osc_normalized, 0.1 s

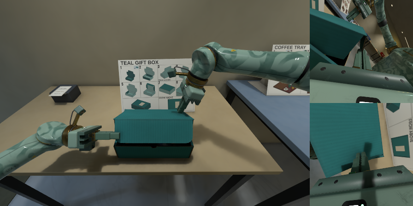R 566 -104 157, 1 25 -97, 100 1 1, 3. L 444 125 151, 0 -100 0, -78 0 63, 2. Base. Head 0 38. Camera 203 0 472, 79 0 -61, 0 -100 0

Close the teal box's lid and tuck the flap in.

[-0.006, 0.003, -0.011, 0.006, -0.004, -0.009, 0.99, 0.015, 0.004, -0.044, 0.000, -0.165, -0.001, 0.95, 0.000, 0.000, 0.000, 0.000, 0.000]
